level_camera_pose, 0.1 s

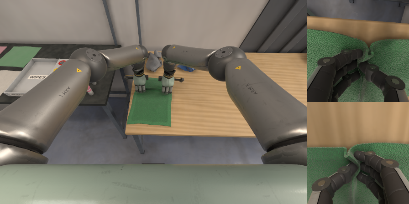R 87 678 526, -1 100 0, -2 0 -100, 3, tips 0 -10 145, 23 2 145, 0 11 147, -23 3 147. L -83 678 537, 1 100 0, 3 0 100, 2, tips 0 11 145, 23 -1 145, 0 -9 146, -23 -1 146. Base. Head 0 57. Camera 1498, 0 84 54, 100 0 0
R522670381499600500498500400003t500500500i500500500m500500500r500500500 L479670384501600500503500600002t500500500i500500500m500500500r500500500 B500500500 E500500

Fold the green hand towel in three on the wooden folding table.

R522670381500600500498500400000t500511495i500496498m500492497r500493497 L479670384500600499503501600000t500490496i500501499m500506497r500504498
